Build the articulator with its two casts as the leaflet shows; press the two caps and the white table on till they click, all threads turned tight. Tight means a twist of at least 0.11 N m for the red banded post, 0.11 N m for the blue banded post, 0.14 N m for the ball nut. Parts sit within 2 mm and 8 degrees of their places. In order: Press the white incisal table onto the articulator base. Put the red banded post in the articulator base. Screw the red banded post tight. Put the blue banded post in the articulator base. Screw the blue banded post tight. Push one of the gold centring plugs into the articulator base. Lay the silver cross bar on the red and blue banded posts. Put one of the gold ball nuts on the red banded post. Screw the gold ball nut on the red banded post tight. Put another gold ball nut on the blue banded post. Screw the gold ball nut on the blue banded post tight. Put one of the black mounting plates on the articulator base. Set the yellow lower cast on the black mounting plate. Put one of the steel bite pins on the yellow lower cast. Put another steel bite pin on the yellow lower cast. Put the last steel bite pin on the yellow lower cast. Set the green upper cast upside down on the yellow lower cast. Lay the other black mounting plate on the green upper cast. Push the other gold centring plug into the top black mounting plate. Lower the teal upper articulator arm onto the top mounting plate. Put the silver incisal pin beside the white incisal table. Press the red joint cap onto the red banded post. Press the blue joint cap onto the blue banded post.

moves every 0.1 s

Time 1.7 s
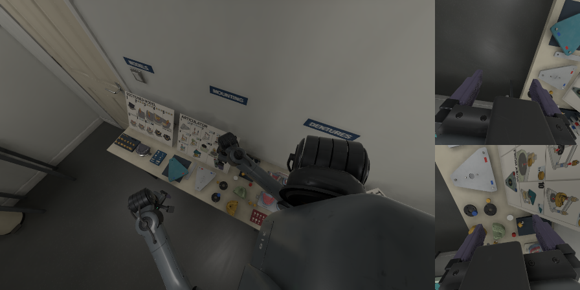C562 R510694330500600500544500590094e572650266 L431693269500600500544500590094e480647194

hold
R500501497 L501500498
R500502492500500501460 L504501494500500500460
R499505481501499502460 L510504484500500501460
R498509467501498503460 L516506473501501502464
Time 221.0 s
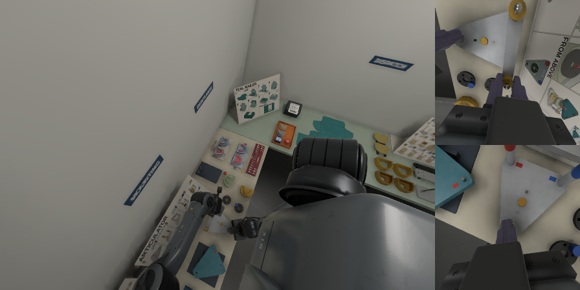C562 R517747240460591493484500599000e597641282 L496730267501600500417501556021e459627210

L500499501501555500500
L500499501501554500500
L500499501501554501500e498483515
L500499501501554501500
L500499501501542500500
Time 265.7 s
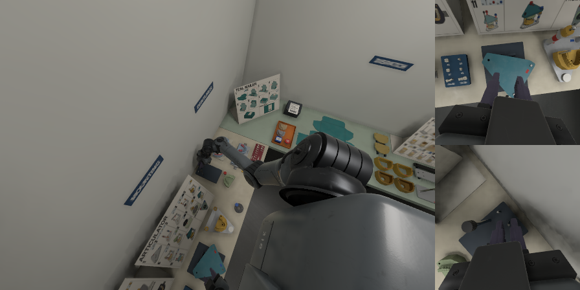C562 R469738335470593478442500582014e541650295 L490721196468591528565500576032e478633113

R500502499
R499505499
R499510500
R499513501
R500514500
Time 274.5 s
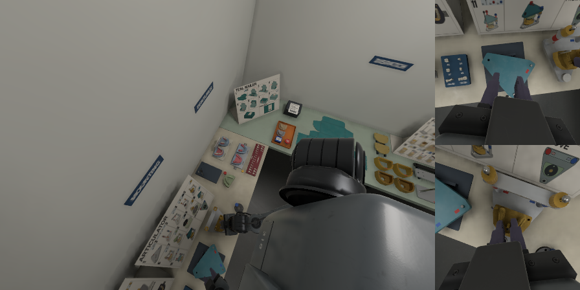C562 R506736247463593496491500600014e600639270 L490721196468591528565500576032e478633113

hold
hold
R500498500
R500495500
R500488500
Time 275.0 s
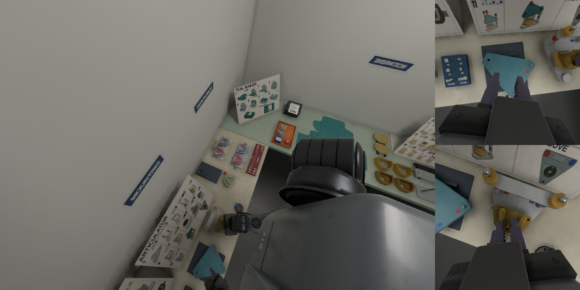C562 R506735247463593496491500600014e601639270 L490721196468591528565500576032e478633113

R500477500
R500467501
R500461503500499500500
R496464511500497501500
R492474521499493502500
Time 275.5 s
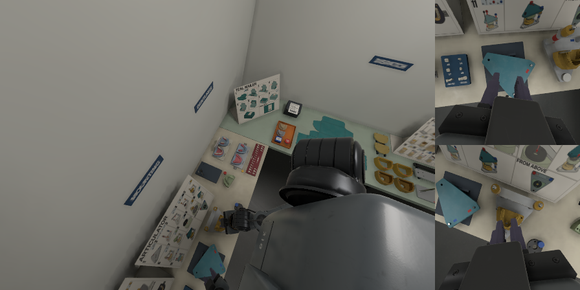C562 R503716251462592495487501599014e605635273 L489721197468591528565500576032e476633114

R487486533499489503500e501498535
R484494541499486503500e491501555
R484499546498484503500e483502561
R485500548498484502500e480501550
R486500547498484502500
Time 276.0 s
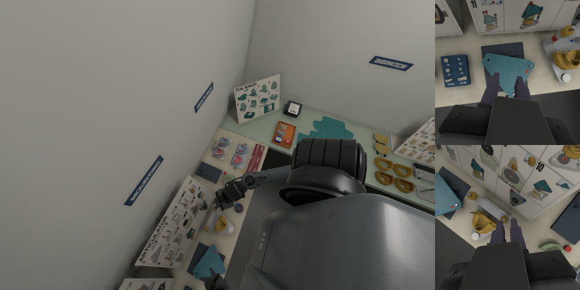C562 R496714273461590482460501592014e601635299 L490721196468591528565500576032e478633113

R485500547497483502500
R485501548497484502500
R484500548498484503500
R485500546498484503500
R485500547498484502500
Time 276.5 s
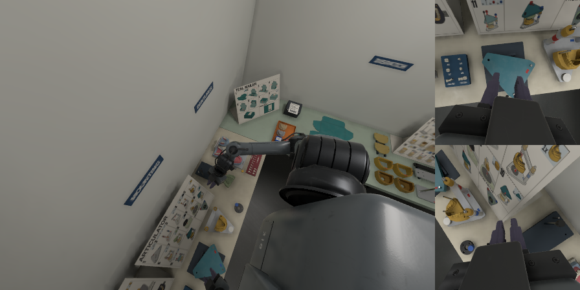C562 R488714299464587467434501575014e586633319 L490721196468591528565500576032e478633113

R484500547498484502500
R483499545498485503500
R479499541499487502500
R472500535500491501500
R467503527500495501500
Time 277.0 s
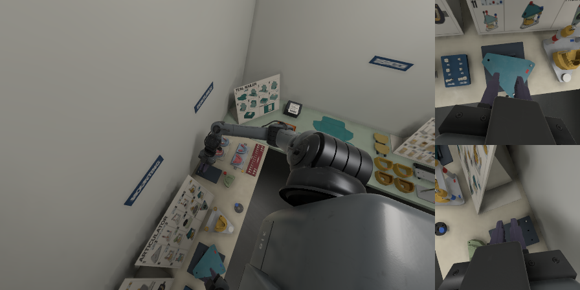C562 R475714322469585457418500558014e565631331 L490721196468591528565500576032e478633113

R467509520
R474520513
R485534507
R494542503e471509487
R499541501e472508486
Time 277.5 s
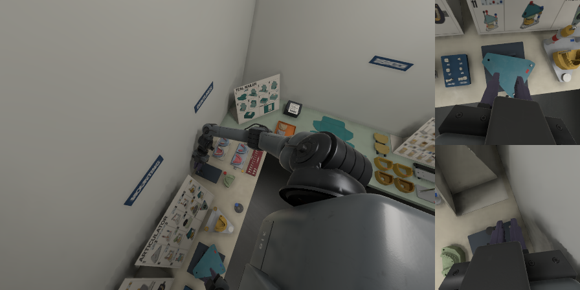C562 R465730327470585456418500557014e544633329 L490721196468591528565500576032e478633113

R501533500e477505489
R501519500e486503495
R500509501
R500504501
hold
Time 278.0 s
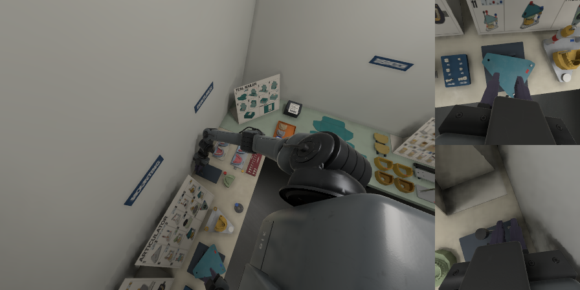C562 R465737327470585457418500557014e536635326 L490721196468591528565500576032e478633113

hold
hold
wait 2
R500502500
R500505500
R500510499
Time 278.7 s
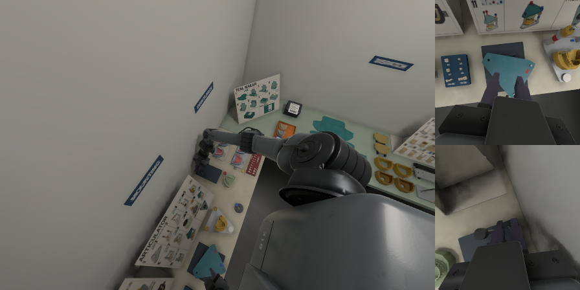C562 R465739327470585457418500557014e535635325 L490721196468591528565500576032e478633113

R500513500
R500514499
R500512500
R500509500
R499504501
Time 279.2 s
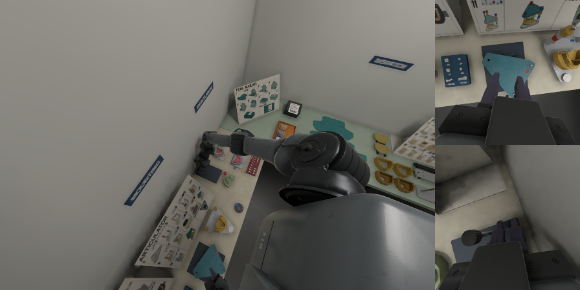C562 R465745327470585457418500557014e525633322 L490721196468591528565500576032e478633113

hold
R501501500
R501501500500500500486
R500500500
hold
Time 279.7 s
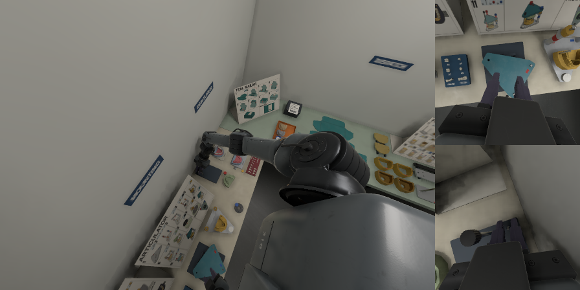C562 R465745327470585457418500557014e523633322 L490721196468591528565500576032e478633113

hold
hold
hold
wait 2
R500499500
R500497500
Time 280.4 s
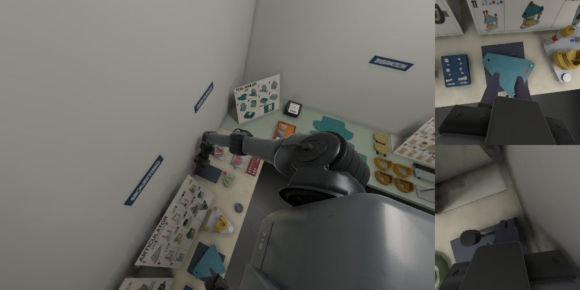C562 R465745327470585457418500557003e524633322 L490721196468591528565500576032e478633113

R500493500
R500489500
R500486500
R500483500
R500476500
